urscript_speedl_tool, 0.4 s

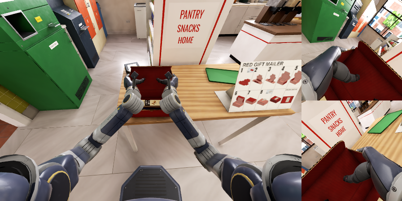R 75 369 484, -48 31 82, 86 0 51, 67, tips 16 12 126, 21 95 126, 4 93 126, -12 98 122, -28 94 107. L -72 367 482, 46 31 83, 87 0 -49, 63, tips 16 -14 126, 21 -92 126, 4 -93 125, -12 -94 122, -27 -92 108. Base. Head 0 50. Camera 1347, 0 77 64, 100 0 0

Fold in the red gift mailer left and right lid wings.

speedl(in_tool([-0.016, 0.053, -0.046, 0.23, 0.01, -0.06]), a=5) # right
rq_move(94) # right
set_thumb([-0.002, -0.035, -0.004]) # right
set_index([0.000, -0.002, -0.005]) # right
set_middle([0.000, -0.015, -0.001]) # right
set_ring([0.000, -0.028, 0.000]) # right
set_little([0.000, -0.018, 0.005]) # right
speedl(in_tool([-0.016, -0.053, -0.048, -0.23, 0.00, 0.07]), a=5) # left
rq_move(84) # left
set_thumb([-0.002, 0.043, -0.002]) # left
set_index([0.002, -0.005, -0.006]) # left
set_middle([0.000, 0.011, 0.000]) # left
set_ring([-0.002, 0.017, 0.000]) # left
set_little([0.000, 0.010, 0.004]) # left
set_base([0.000, 0.000, 0.000])
set_head([0.00, 0.00])
